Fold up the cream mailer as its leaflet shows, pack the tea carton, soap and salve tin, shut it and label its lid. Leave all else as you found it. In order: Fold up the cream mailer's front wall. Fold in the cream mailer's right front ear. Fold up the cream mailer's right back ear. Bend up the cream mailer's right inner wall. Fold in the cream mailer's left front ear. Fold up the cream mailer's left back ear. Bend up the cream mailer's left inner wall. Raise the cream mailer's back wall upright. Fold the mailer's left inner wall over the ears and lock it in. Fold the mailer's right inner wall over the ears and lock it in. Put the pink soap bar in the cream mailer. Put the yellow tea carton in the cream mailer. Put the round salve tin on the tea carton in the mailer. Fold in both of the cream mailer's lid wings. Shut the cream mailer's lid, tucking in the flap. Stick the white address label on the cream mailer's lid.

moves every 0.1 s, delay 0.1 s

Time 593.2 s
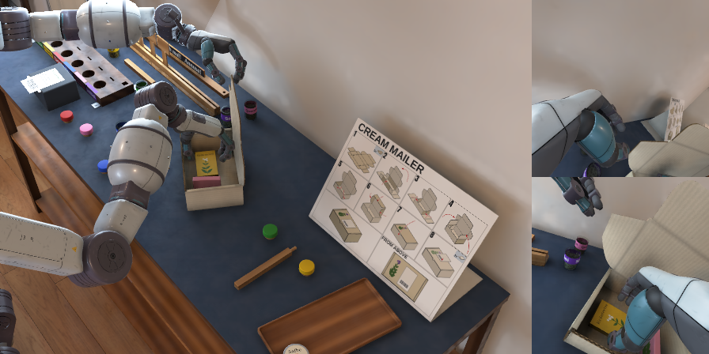C545 R458814587500600501599500515065t521515653i530600654m505602655e409787472 L473783632530547417406500466024t521464653i529420654m506420654e320753647

R499466472t500501500e513493480
R502475459e510498468
R503485447e506505456
R504493439e504507446
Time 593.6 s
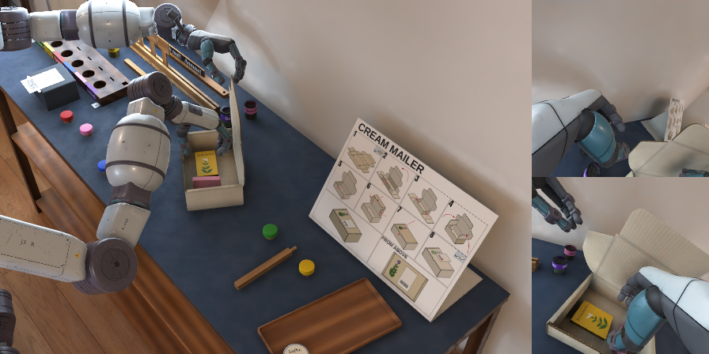C545 R458801575500600501599500515064t521516653i530600654m506601655e413784465 L473783632530547417406500466024t521464653i529420654m506420654e320753647

R504497436499497500500
R506497437499493500500
R506498440499486501500
R507500443499481501500e498491427
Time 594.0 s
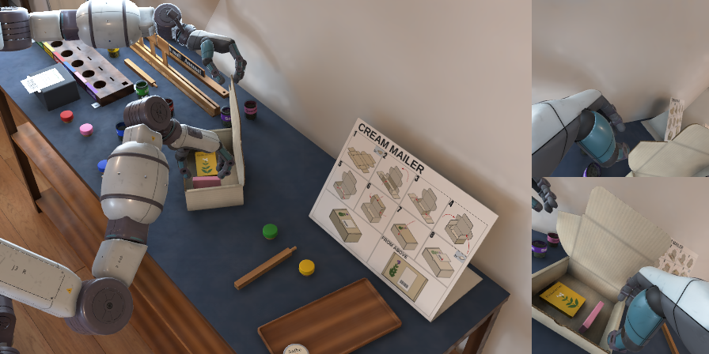C545 R460799550501600500598499522064t521516653i530600654m506601655e414787441 L473783632530547417406500466024t521464653i529420654m506420654e320753647

R511500445500477501500e498484425
R516500445500477501500e496481427
R522501445500480501500e494480433
R527502445500483501500e492478439
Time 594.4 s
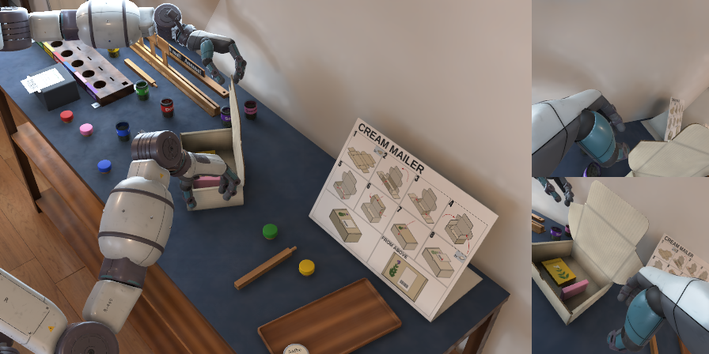C545 R465799528500600499586500550064t521516653i530600654m506601655e413782412 L473783632530547417406500466024t521464653i529420654m506420654e320753647

R531502444501486501500e491476444
R533502443501488500500e490475448
R533502442501489500500
R533502443500489500500
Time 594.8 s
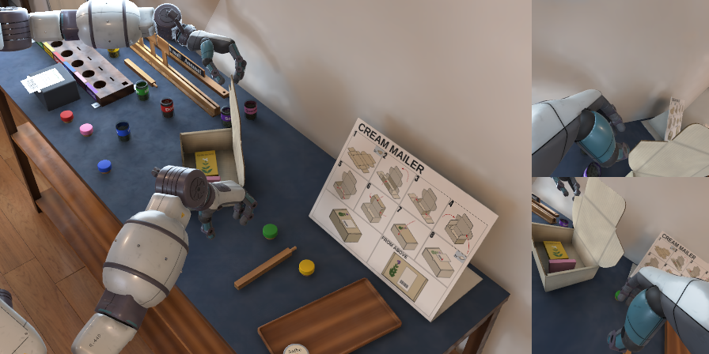C545 R477800505500600500575500566064t521516653i530600654m506601655e410772389 L473783632530547417406500466024t521464653i529420654m506420654e320753647

R533501443500489501500
R533501444500488501500
R533501444501488500500
R532502444501489500500
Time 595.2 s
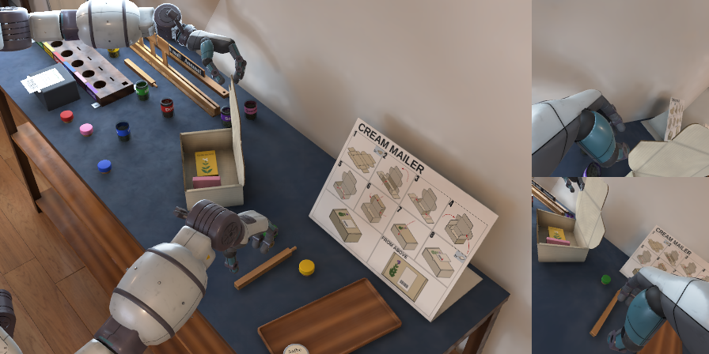C545 R491800482499600499563501578064t521516653i530600654m506601655e407763374 L473783632530547417406500466024t521464653i529420654m506420654e320753647

R532502444500489500500
R532502444500489500500
R532502445500489500500
R531503445500489500500
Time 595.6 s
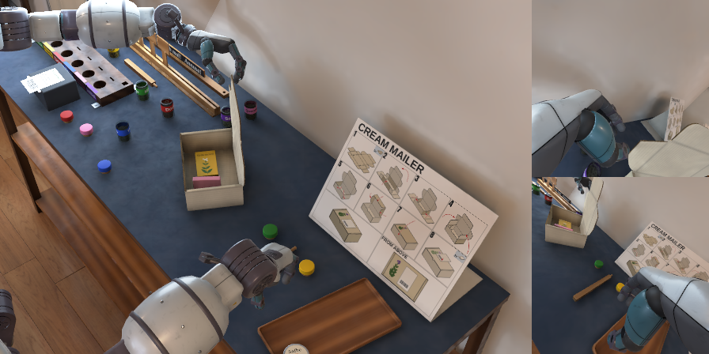C545 R504801459500600500550500587064t521516653i530600654m506601655e405757368 L473783632530547417406500466024t521464653i529420654m506420654e320753647

R528508452500490500500
R523515460499491500500
R517526472499494500500
R511531482499496500500e503505507
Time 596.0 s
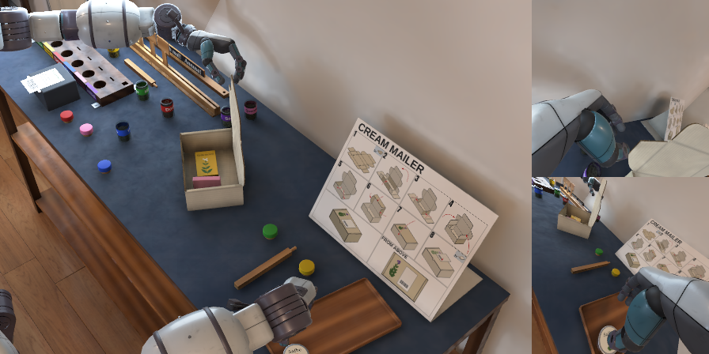C545 R515805440499600501538500593064t521516653i530600654m506601655e407755369 L473783632530547417406500466024t521464653i529420654m506420654e320753647

R504524492e501504504
R502509497
R500500500
hold
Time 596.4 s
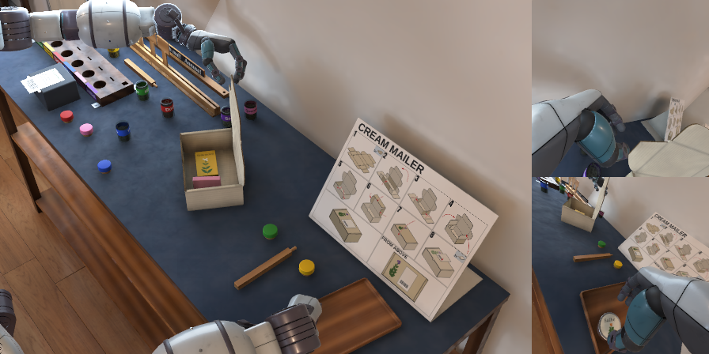C545 R518813437499600500536500593064t521516653i530600654m506601655e408757371 L473783632530547417406500466024t521464653i529420654m506420654e320753647

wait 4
R500500500
hold
hold
R499518499500494499500
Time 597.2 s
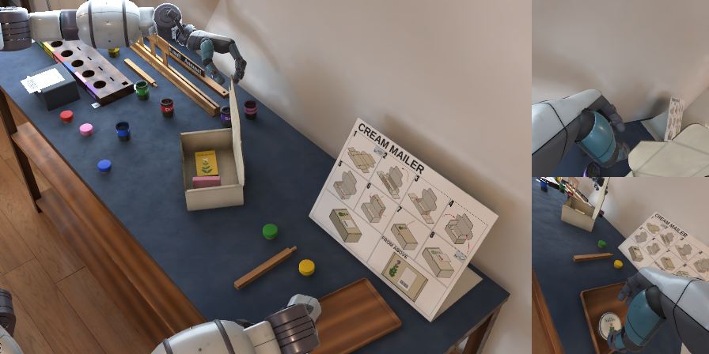C545 R517813437499600500536500593064t521516653i530600654m506601655e408757371 L473783632530547417406500466024t521464653i529420654m506420654e320753647

R497533498500489499500
R498530502500491500500
R502512506
R502504506
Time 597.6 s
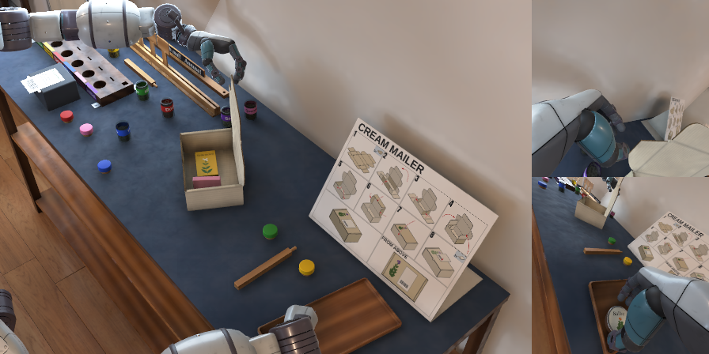C545 R517822437500600500526500597064t521516653i530600654m506601655e409761375 L473783632530547417406500466024t521464653i529420654m506420654e320753647

R500507503t500502500i500498500m500498499
R500507500t500505500i500495500m500494499
R500504500m500495500
R500503500t500505500i500496500m500495500
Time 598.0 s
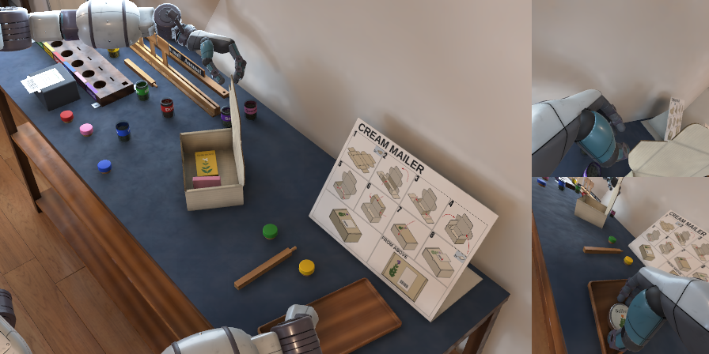C545 R517824438500600500526500597059t521518653i530596654m506597654e409762377 L473783632530547417406500466024t521464653i529420654m506420654e320753647

Ri500496500m500495500
Ri500496500m500495500
Rt500505500i500496500m500495500
Rt500501500i500496500m500501500
R500500500i500496500
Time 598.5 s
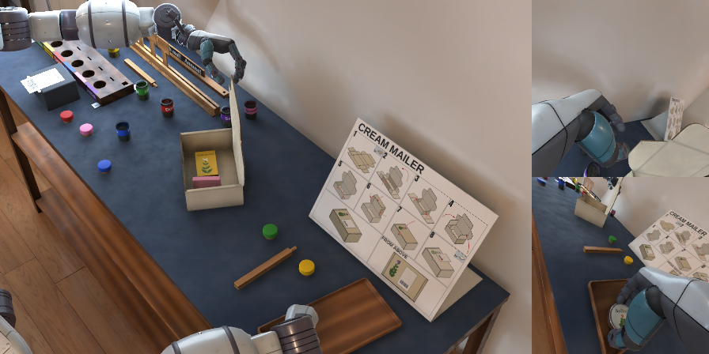C545 R517824438500600499526501597052t521519653i530592654m506592654e410762377 L473783632530547417406500466024t521464653i529420654m506420654e320753647

R500486500t500505500i500499500m500499500
R500472499t501511499i500496500m500496500
R500473499t501516498i499493499m500494499
R499488500i499491499
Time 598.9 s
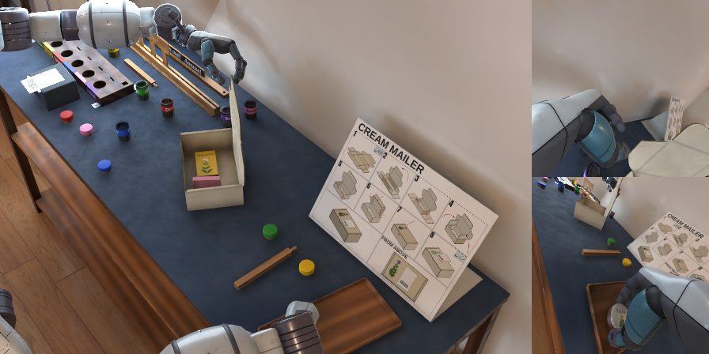C545 R517819438500600500526500597051t521520654i530591655m506592655e410760375 L474783632530547417406500466024t521464653i529420654m506420654e320753647

Rt501515498i500489498m500493498
Ri500489498
hold
Rt501515498i499489498
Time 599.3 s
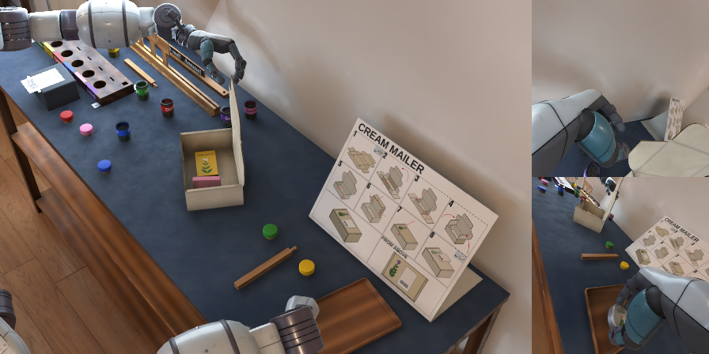C545 R517816438500600500526500597047t521522653i530590655m505589654e410759375 L473783632530547417406500466024t521464653i529420654m506420654e320753647

R500504504
R500513512
R500519514
R500517509
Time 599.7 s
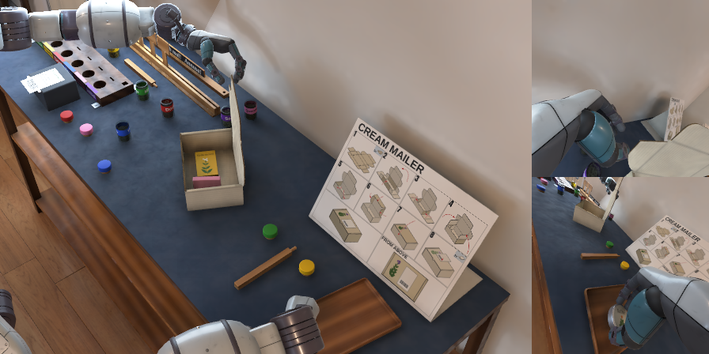C545 R517818440500600500526500597046t521522653i530590655m505589654e410760376 L473783632530547417406500466024t521464653i529420654m506420654e320753647

R500510502t501507499i500495499m500498500
Rt500498500i500505501m500499500
R500507500t499498500i500506501
Rt499498500m500501500
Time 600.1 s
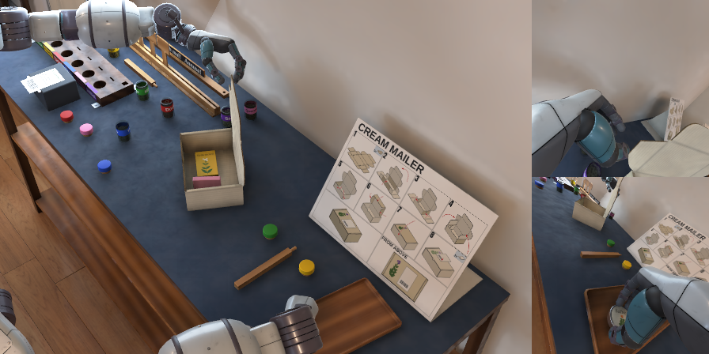C545 R517821443501600500526500597044t522523653i530586654m505590654e410762378 L473783632530547417406500466024t521464653i529420654m506420654e320753647

Rt500499500i500503500
Rt500499500i500502500m500503501
Rt500496500i500505500m500505500
Rt500497500i500505500m501506500
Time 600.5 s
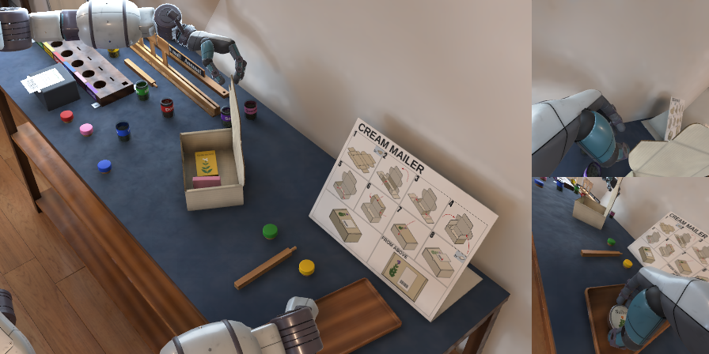C545 R517823443500600500526500597052t521519653i530592655m505592654e410762378 L473783632530547417406500466024t521464653i529420654m506420654e320753647

Rt500498500
Rt500502500
R500502500m500500501
R500504500m500499500
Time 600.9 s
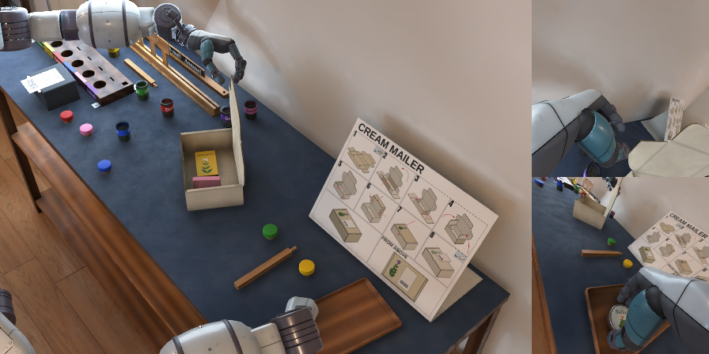C545 R517823443500600500526500597060t521517653i530596655m506597654e410762378 L473783632530547417406500466024t521464653i529420654m506420654e320753647

R500505499
R500505500
R500504500
Rt500501500
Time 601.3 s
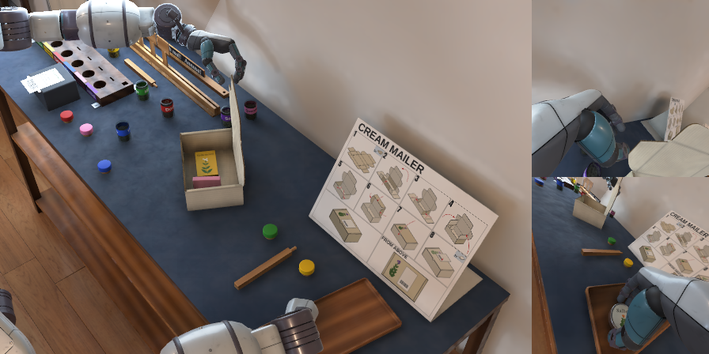C545 R517824443500600500526500597057t521519653i530597655m506597654e410763379 L473783632530547417406500466024t521464653i529420654m506420654e320753647

hold
Rt500504500i500496500m500497500
Rt500505500i500495500m500495500
hold
Rt500501500i500494500m500501500
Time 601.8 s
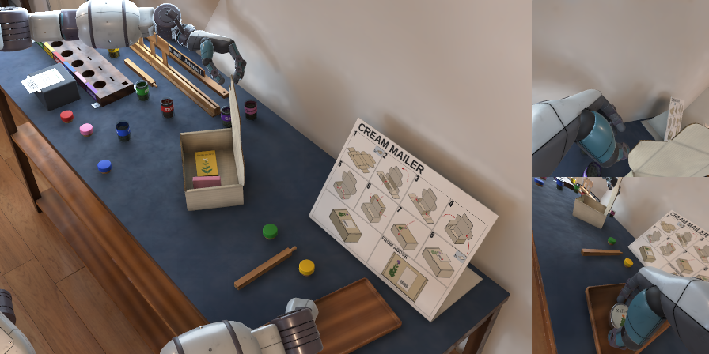C545 R517824443500600500526500597054t521519654i530594655m506594654e410763379 L473783632530547417406500466024t521464653i529420654m506420654e320753647

Ri500494500m500501500
Ri500494500
Ri500493500
Rt500507499i500496499m500499500
Rt501512498i500494498m500497499
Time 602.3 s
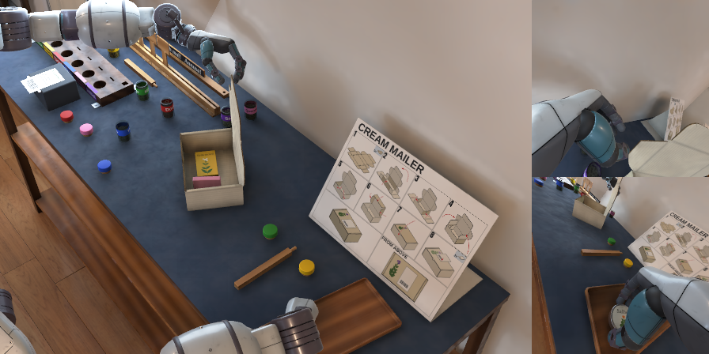C545 R517824443500600500526500597053t521519654i530590655m506594654e410763379 L473783632530547417406500466024t521464653i529420654m506420654e320753647

Rt501517498i500491498m500495499
Rt501515498
Rt501515498i500490498m500495499
hold
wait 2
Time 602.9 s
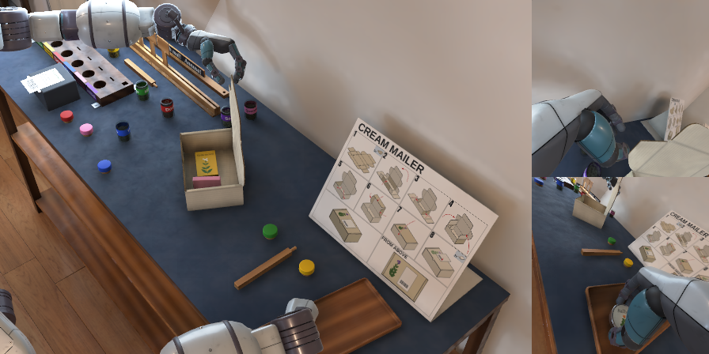C545 R517824443500600500526500597048t521522653i530588654m505593654e410763379 L473783632530547417406500466024t521464653i529420654m506420654e320753647

hold
R500494500e501495496
R500478500e501489492
R500471500
R499480500
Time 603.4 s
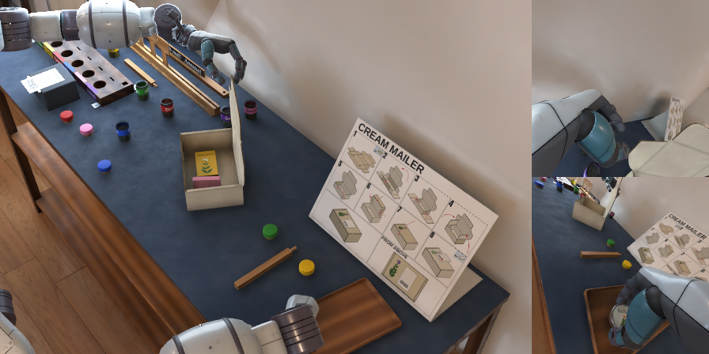C545 R517819443500600500526500597048t521522653i530588654m505593654e411761377 L474783632530547417406500466024t521464653i529420654m506420654e320753647

hold
hold
hold
R491482506500503501500
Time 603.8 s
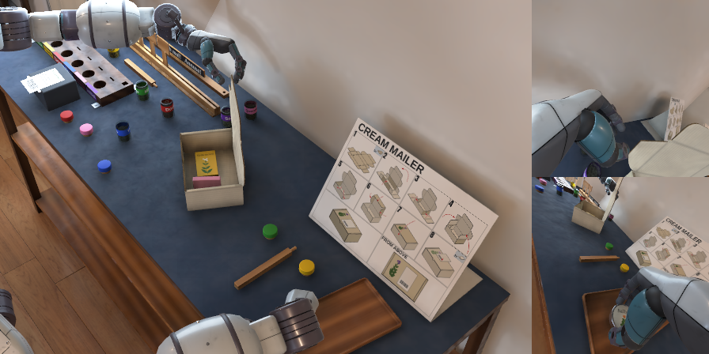C545 R517816443500600500526500597048t521522653i530588654m505593654e411759376 L473783632530547417406500466024t521464653i529420654m506420654e320753647

R481466513500506500500
R473462524500510500500
R468474534500513500500
R467486544500517500500
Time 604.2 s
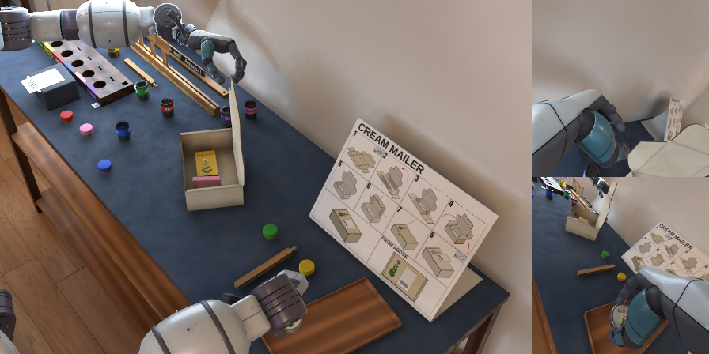C545 R509805449500600500536501593048t521522653i530588654m505593654e407756370 L473783632530547417406500466024t521464653i529420654m506420654e320753647

R467493551500519500500
R465497554501521501500
R464496555501521500500
R464495554500521500500
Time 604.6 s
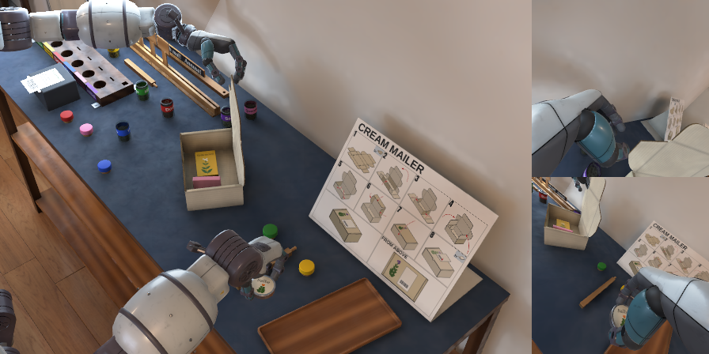C545 R495802470499600499560501580048t521522653i530588654m505593654e404757367 L473783632530547417406500466024t521464653i529420654m506420654e320753647

R465495555500521500500
R466496556501520500500
R468497557501520500500
R471497557500519500500
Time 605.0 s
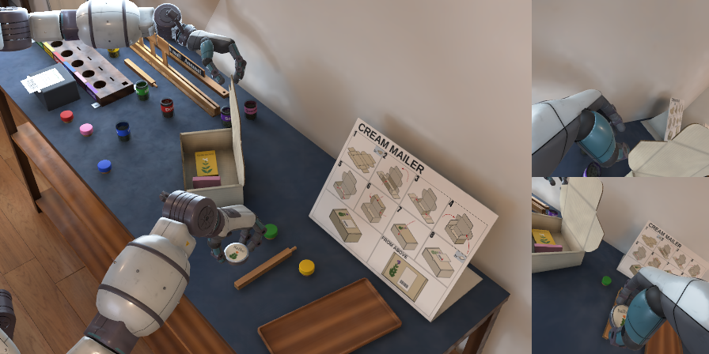C545 R480800492500600500580500560048t521522653i530588654m505593654e405766375 L473783632530547417406500466024t521464653i529420654m506420654e320753647

R474498559499518500500e516527557
R477499561499516500500e517524563
R479500563499515500500e515523568
R480502563499515500500e513522572
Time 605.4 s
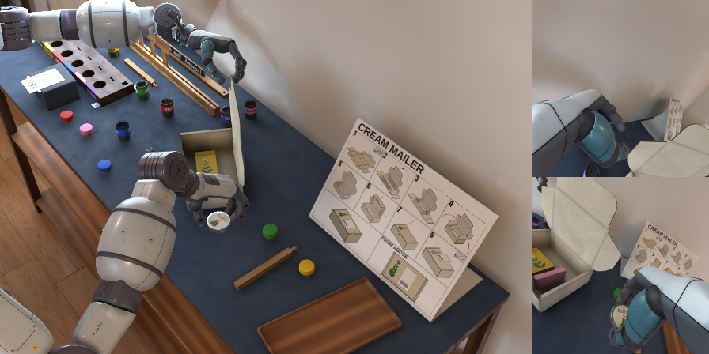C545 R470798516500600500592500539048t521522653i530588654m505593654e411777397 L473783632530547417406500466024t521464653i529420654m506420654e320753647

R480501563500515500500e510517573
R482501563500513500500e508512573
R484501564499510500500e505507572
R487502564499507500500e504503569
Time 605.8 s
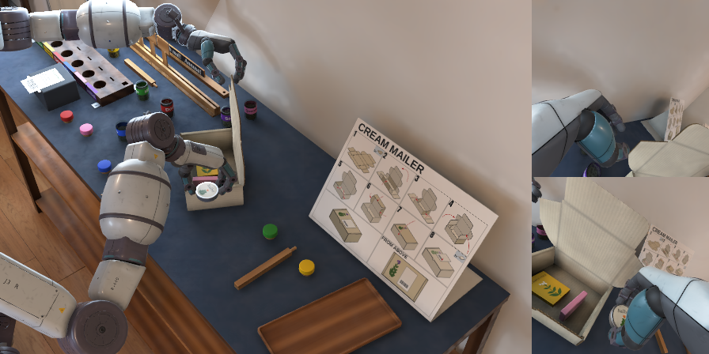C545 R462799542500600501598500520048t521522653i530588654m505593654e414785426 L473783632530547417406500466024t521464653i529420654m506420654e320753647

R489502565500504500500e502499566
R492503564500502500500e500496562
R493503564e498493559
R495508558e496493551
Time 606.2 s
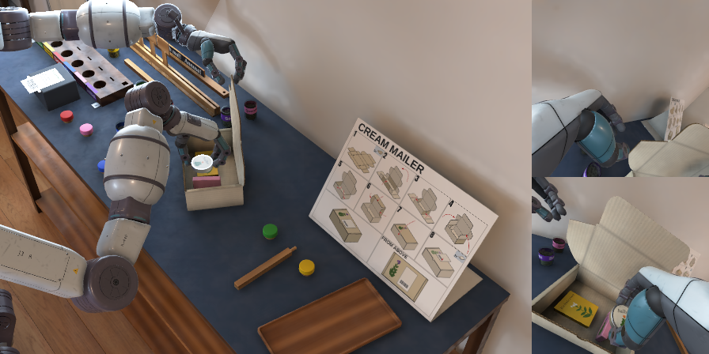C545 R457800568499600500599501514048t521522653i530588654m505593654e415785454 L473783632530547417406500466024t521464653i529420654m506420654e320753647

R497515550
R500523536
R502530524
R503537511
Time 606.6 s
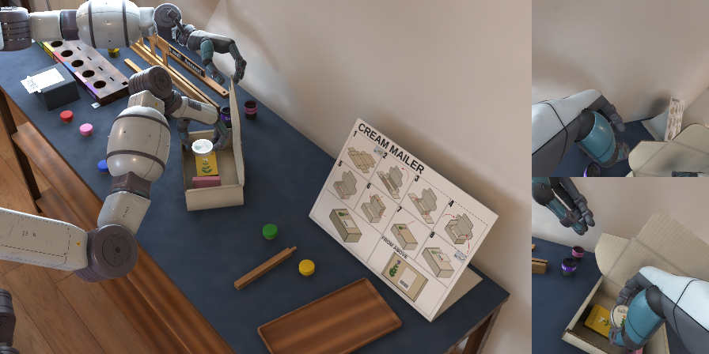C545 R456806587499600499599501514048t521522653i530588654m505593654e413783472 L473783632530547417406500466024t521464653i529420654m506420654e320753647

R503539503e492510496
R502530499
R502516499t501511499i499493499m501496499
R501506499t500504500i500498500m500499500
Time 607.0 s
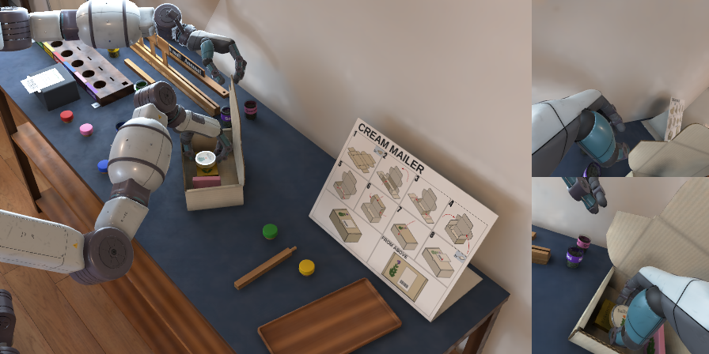C545 R457819589500600500599500514048t521522653i530588654m505593654e409786473 L473783632530547417406500466024t521464653i529420654m506420654e320753647

R500503499t500499500i500501500m500501500
hold
Ri500501500m500501500
Rt500499500i500501500m500501500
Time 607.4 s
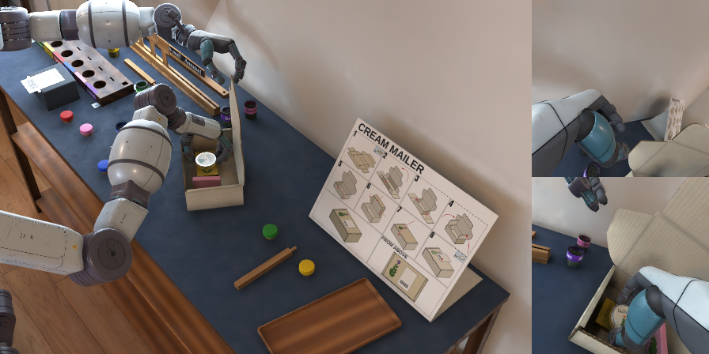C545 R457820589500600500599500515052t521520653i530590655m505594654e409786473 L473783632530547417406500466024t521464653i529420654m506420654e320753647

Rt500497500i500503500m500503500
Rt500494500i500509500m500506500
Rt500496500
Rt500499500m500502500
hold
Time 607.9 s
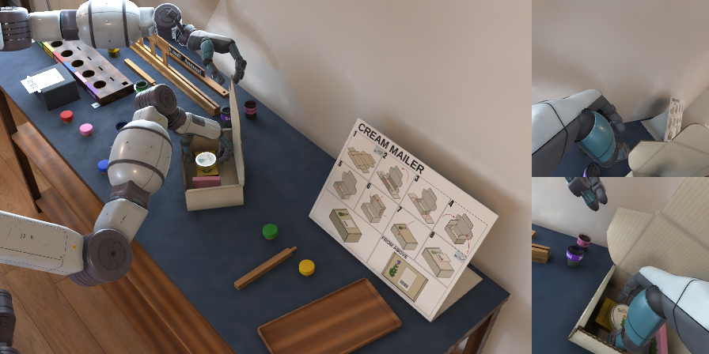C545 R457820588500600500599500515064t521515653i530599655m505600654e409787472 L473783632530547417406500466024t521464653i529420654m506420654e320753647

Ri499501500
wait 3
R499479500
R498459497501500500500
R498450488505500501500e511492488
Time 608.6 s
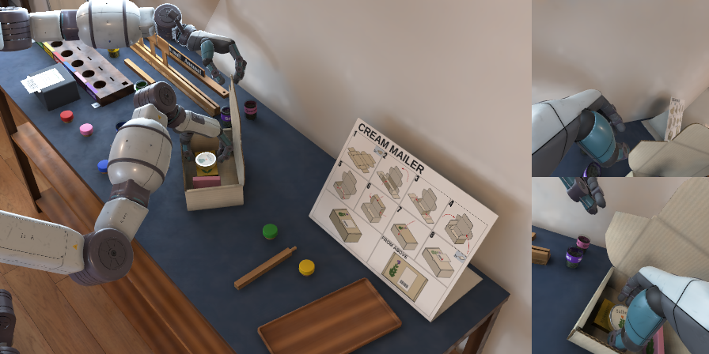C545 R457815588500600500599500515063t521516653i530600655m505600654e409786473 L473783632530547417406500466024t521464653i529420654m506420654e320753647

R500460473508500501500t500502500i500498500m501498500
R504471456511500502500t500505500i500495500m501495500
R506479444515499503500t500509500i500492500m500492500e497517435
R509486435517500503500t500511500i500490500m500490500e490520422
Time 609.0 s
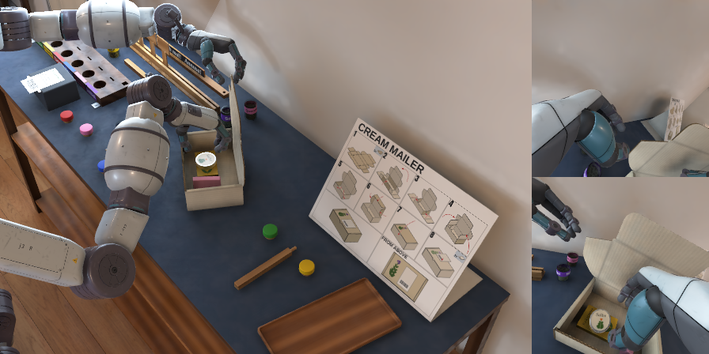C545 R457800577498599513599500515057t521519653i529596655m506596654e412786462 L473783632530547417406500466024t521464653i529420654m506420654e320753647

R510489432519500503500t500511500i500489500m500490500e483519418
R512490434522501502500t500510500i500489500m500489500e474518418
R514491437524503502500t500504500i500495500m500495500e467517421
R517491442528506502500t500503500i500496500m500496500e458517427
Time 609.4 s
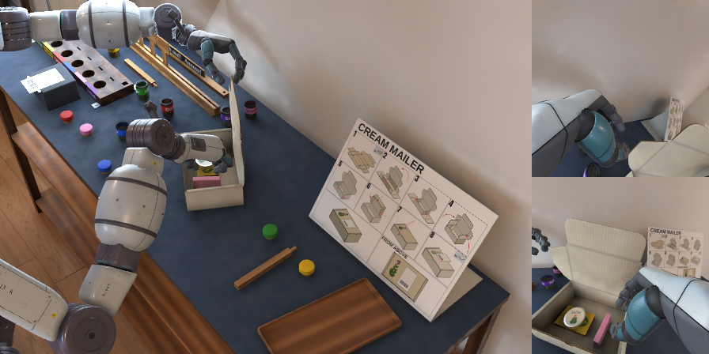C545 R461794552495592540599499514030t521532653i529583655m506583654e406794430 L473783632530547417406500466024t521464653i529420654m506420654e320753647

R519491447531508502500t500500499i500499500m500499500e451518436
R522491453533510502500t500505499i500496499m500498500e449518449
R525492459532510501500t500502500i500499500
R529494469526508501500t500502500i500498500
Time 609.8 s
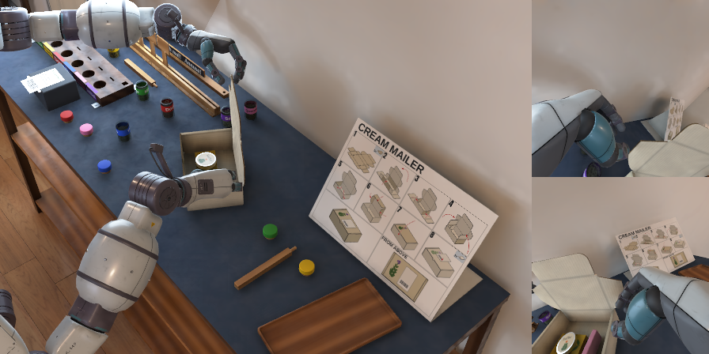C545 R470789533499567574600499503024t521535653i529579654m506581654e389800405 L473783632530547417406500466024t521464653i529420654m506420654e320753647

R532495480519506500500t501507499i500495499m500497499
R536495494512504500500t500499500i501500500m499500500
R536497504506503500500t500498500i500503500m500501500
R525496506t499497501
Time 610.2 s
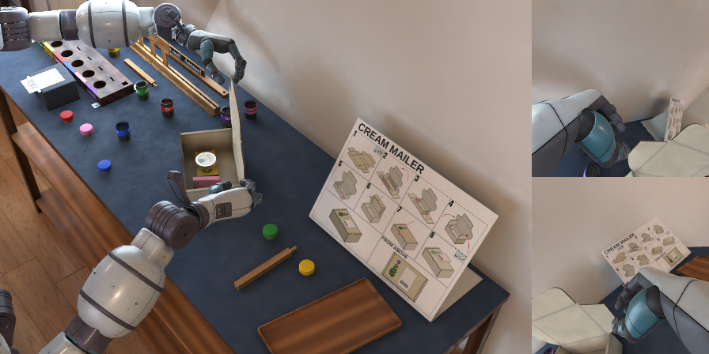C545 R483786527504548588600500496020t522538653i530578654m505579654e381803400 L473783632530547417406500466024t521464653i529420654m506420654e320753647

R510499503
hold
hold
hold
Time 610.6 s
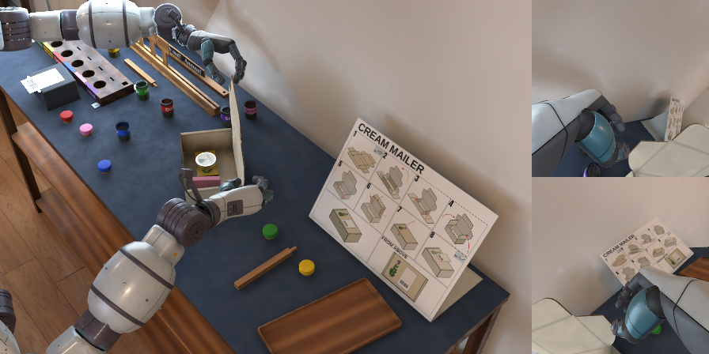C545 R488785528505547588600500495024t521536653i529580654m506581654e385803404 L473783632530547417406500466024t521464653i529420654m506420654e320753647

hold
Le499504498
Le500511495
Le500516492
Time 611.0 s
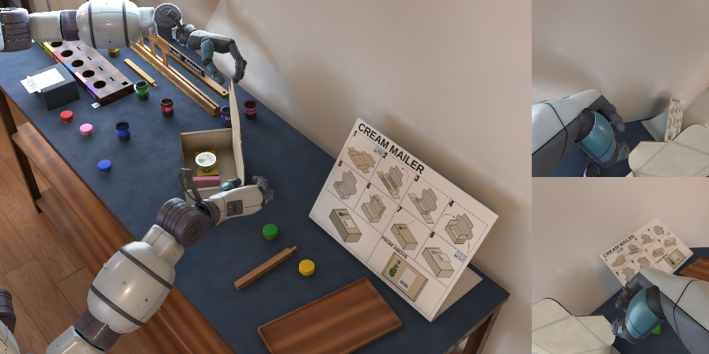C545 R488785529505547588600500494024t521536653i529580654m506581654e384803404 L473783632530547417406500466024t521464653i529420654m506420654e320754647

Le501518490
L500500500e501519489
Le501516491
hold
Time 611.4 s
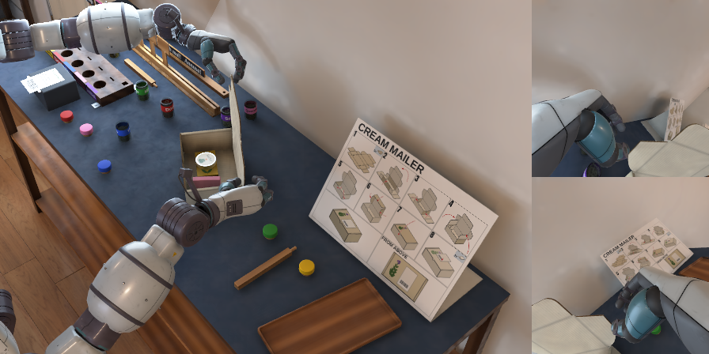C545 R488785528505547588600500494024t521536653i529580654m506581654e384803404 L473783632530547417406500466024t521464653i529420654m506420654e320760643

L500499500
hold
hold
hold
R498500510 L500501489500499500500
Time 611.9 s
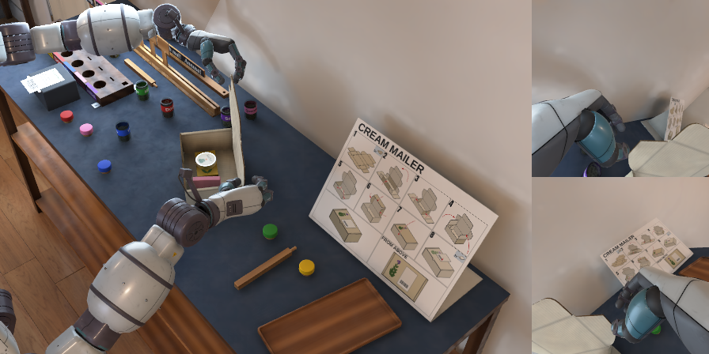C545 R488785528505547588600500494024t521536653i529580654m506581654e385803404 L473783632530547417406500466024t521464653i529420654m506420654e321762642

R495501519t500503500m500499500 L500501478t500499500i500501500m500501500
R493501524t500505500i500496500m500496500 L500501473500499500500t500496500i500504500m500504500
R495501521t500505500m500496500e502503516 L501499476
R496500519i500496500m500496500 L502499479t500496500i500504500m500504500
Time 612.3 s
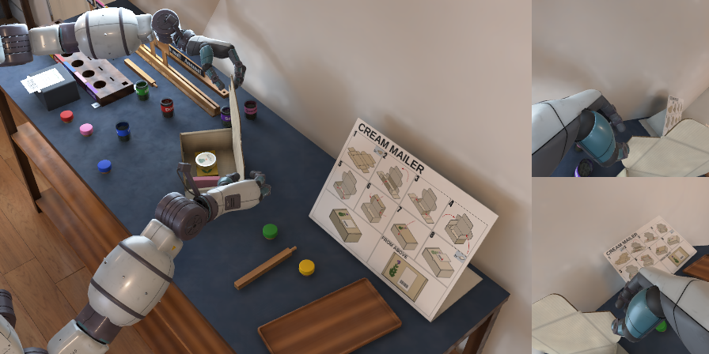C545 R486786534505547588600500494021t521538653i529580654m506579654e384805409 L473783625531547417406500465021t521463653i529422654m506421654e319763642

R498500516t500502499i501500500m499500500 L502500481t500501500i500501500m500499500
R499501510t501507498i500497499m500499499 L501502488t501495499i500504499m500501500
Rt500499500i500498500m500499500 Lt500499500i500501500
Rt500502500i500499500 L500499501t500498500i500502500m500501500
